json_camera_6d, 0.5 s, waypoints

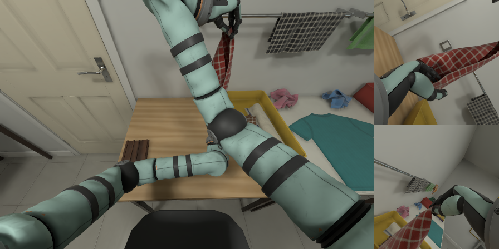R 118 -253 374, 47 25 84, 80 -52 -30, 0, tips 12 39 104, 18 44 106, 3 37 105. L 131 -64 512, 62 -77 15, 70 46 -55, 26, tips 13 -20 105, 18 -59 106, 4 -59 105. Base. Head 0 46. Camera 613, 0 -64 -77
{"right": {"position": [0.118, -0.253, 0.374], "rotation": [-0.367, -0.817, 0.446, 0.800, -0.521, -0.296], "gripper": 0.000, "thumb": [0.012, 0.039, 0.104], "index": [0.018, 0.044, 0.106], "middle": [0.003, 0.037, 0.105]}, "left": {"position": [0.131, -0.064, 0.512], "rotation": [-0.352, -0.443, -0.825, 0.701, 0.459, -0.545], "gripper": 0.026, "thumb": [0.013, -0.020, 0.105], "index": [0.018, -0.059, 0.106], "middle": [0.004, -0.059, 0.105]}, "base": [0.000, 0.000, 0.000], "head": [-0.001, 0.799]}

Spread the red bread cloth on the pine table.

{"right": {"position": [0.118, -0.253, 0.374], "rotation": [-0.368, -0.816, 0.445, 0.799, -0.522, -0.297], "gripper": 0.000, "thumb": [0.017, 0.071, 0.085], "index": [0.015, 0.018, 0.092], "middle": [0.005, 0.026, 0.097]}, "left": {"position": [0.130, -0.065, 0.514], "rotation": [-0.352, -0.443, -0.825, 0.701, 0.459, -0.545], "gripper": 0.019, "thumb": [0.013, -0.025, 0.104], "index": [0.018, -0.055, 0.105], "middle": [0.004, -0.058, 0.104]}, "base": [0.000, 0.000, 0.000], "head": [-0.001, 0.799]}
